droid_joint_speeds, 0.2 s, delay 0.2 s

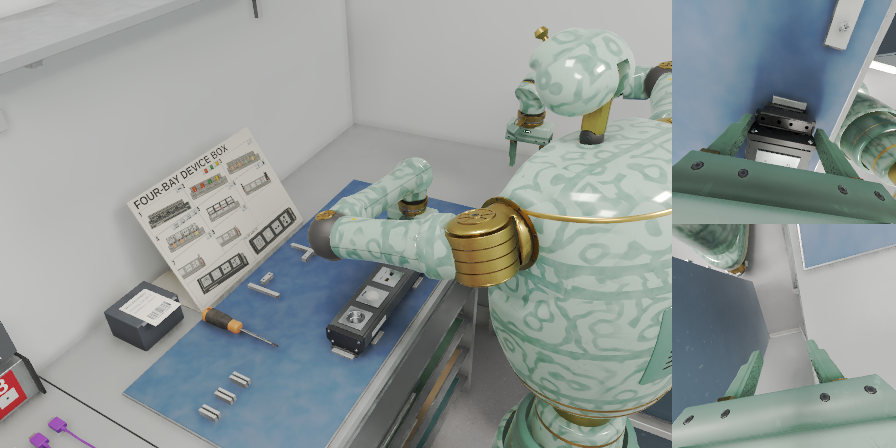R joints 107 61 -105 99 -118 97 -108, 499 -356 118, 0 -1 -100, 90 43 0, 61. L joints 82 24 -87 101 108 -109 -133, 458 70 49, 0 1 -100, -90 -43 0, 85. Torso joints 281. Base. Camera -416 778 904, 72 -41 -56, -54 -84 -8

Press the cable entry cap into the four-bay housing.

[0.00, 0.00, 0.00, 0.00, 0.00, 0.00, 0.00, 0.45, 0.00, 0.00, 0.00, 0.00, 0.00, 0.00, 0.00, 0.32, 0.001, 0.000, 0.000, 0.00]
